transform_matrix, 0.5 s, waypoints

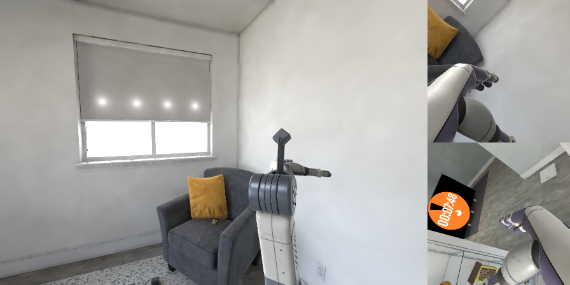R 260 -404 1419, 100 4 -7, 2 -95 -31, 96, tips 15 -12 123, 21 106 124, 4 106 125, -13 107 122, -28 104 102. L 497 426 1347, 100 -2 -5, -2 -100 -3, 96, tips 15 12 123, 21 -106 124, 4 -106 125, -13 -107 122, -28 -104 102. Base. Head 68 5. Camera 84 83 1456, 38 92 -8, 92 -38 0
right matrix: 0.084 0.017 0.996 0.260 -0.303 -0.952 0.042 -0.404 0.949 -0.305 -0.075 1.419; gripper: 0.096; thumb: 0.015 -0.012 0.123; index: 0.021 0.106 0.124; middle: 0.004 0.106 0.125; ring: -0.013 0.107 0.122; little: -0.028 0.104 0.102
left matrix: 0.052 -0.023 0.998 0.497 -0.029 -0.999 -0.021 0.426 0.998 -0.028 -0.053 1.347; gripper: 0.096; thumb: 0.015 0.012 0.123; index: 0.021 -0.106 0.124; middle: 0.004 -0.106 0.125; ring: -0.013 -0.107 0.122; little: -0.028 -0.104 0.102
base: 0.000 0.000 0.000
head: 1.179 0.081

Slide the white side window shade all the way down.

right matrix: 0.084 0.016 0.996 0.261 -0.301 -0.953 0.041 -0.403 0.950 -0.304 -0.076 1.419
left matrix: 0.052 -0.023 0.998 0.498 -0.029 -0.999 -0.022 0.428 0.998 -0.027 -0.053 1.346
base: 0.003 0.099 0.070
head: 1.177 0.082
